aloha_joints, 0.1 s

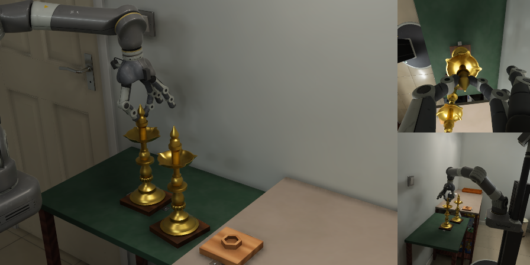R joints -55 53 -93 106 -95 -96 166, 563 -56 316, 6 -1 -100, 99 -14 6, 15, tips 0 -21 175, 30 102 173, 0 18 178, -30 101 173. Torso joints 738. Base. Camera -630 -1249 1002, 71 57 -41, 62 -79 -3
[-0.953, 0.926, -1.624, 1.852, -1.661, -1.675, 2.906, 0.10, 0.000, -0.021, 0.175, 0.030, 0.102, 0.173, 0.000, 0.018, 0.178, -0.030, 0.101, 0.173, 0.738, 0.000, 0.000, 0.000]

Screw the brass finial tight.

[-0.950, 0.927, -1.623, 1.849, -1.663, -1.678, 2.914, 0.02, 0.000, -0.022, 0.175, 0.030, 0.102, 0.173, 0.000, 0.019, 0.178, -0.030, 0.102, 0.172, 0.738, 0.000, 0.000, 0.000]
